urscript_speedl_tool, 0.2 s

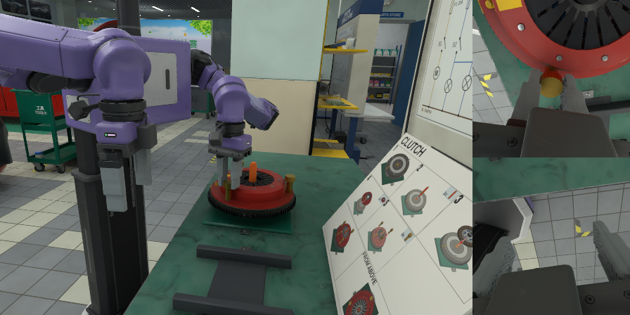R -171 215 471, 2 100 0, -10 0 -99, 94. L -8 286 693, 1 100 1, 87 0 -50, 26. Base. Camera 401, 1 30 95, 100 -4 0

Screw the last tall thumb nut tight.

speedl(in_tool([0.000, 0.000, 0.000, 0.00, 0.00, 0.00]), a=5) # right
rq_move(0) # right
speedl(in_tool([0.000, 0.000, 0.000, 0.00, 0.00, 0.00]), a=5) # left
rq_move(199) # left
set_base([0.000, 0.000, 0.00])
